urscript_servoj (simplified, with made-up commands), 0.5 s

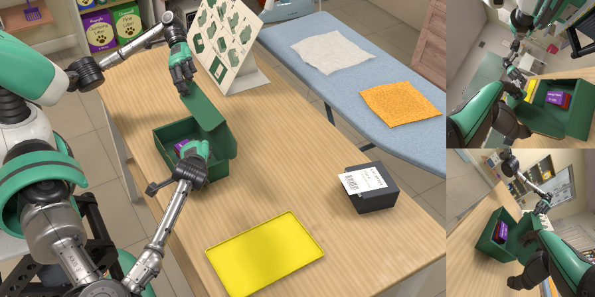R joints 76 87 -68 133 109 -37 -50, 425 -163 158, 41 18 -90, 16 95 26, 74, tips 15 2 124, 24 91 125, 7 91 125, -10 40 66, -22 40 60. L joints 62 32 -27 78 113 -98 -91, 522 122 195, 16 -56 -82, 55 74 -40, 67, tips 15 -8 125, 23 -89 126, 6 -90 125, -10 -41 62, -21 -40 57. Torso joints 234. Base. Camera 131 -896 1026, 31 63 -71, 88 -47 -3
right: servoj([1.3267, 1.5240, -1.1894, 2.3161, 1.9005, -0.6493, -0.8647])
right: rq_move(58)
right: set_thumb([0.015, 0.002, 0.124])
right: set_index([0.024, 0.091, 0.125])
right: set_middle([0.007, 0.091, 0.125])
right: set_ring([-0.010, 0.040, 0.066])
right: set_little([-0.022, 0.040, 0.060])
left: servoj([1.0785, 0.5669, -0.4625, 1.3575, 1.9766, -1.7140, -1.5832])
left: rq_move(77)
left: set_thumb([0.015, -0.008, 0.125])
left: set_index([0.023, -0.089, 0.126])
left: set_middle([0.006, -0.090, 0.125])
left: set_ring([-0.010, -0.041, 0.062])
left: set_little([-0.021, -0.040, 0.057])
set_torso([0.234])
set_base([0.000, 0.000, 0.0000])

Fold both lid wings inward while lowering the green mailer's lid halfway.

right: servoj([1.4684, 1.2347, -1.1504, 1.9534, 2.2482, -1.1305, -1.5568])
right: set_little([-0.022, 0.040, 0.059])
left: servoj([1.0799, 0.5681, -0.4626, 1.3606, 1.9733, -1.7108, -1.5780])
left: rq_move(81)
left: set_thumb([0.016, -0.006, 0.125])
left: set_index([0.023, -0.088, 0.126])
left: set_middle([0.006, -0.088, 0.125])
left: set_ring([-0.010, -0.041, 0.060])
left: set_little([-0.021, -0.040, 0.055])
set_torso([0.233])
set_base([0.000, 0.000, -0.0002])
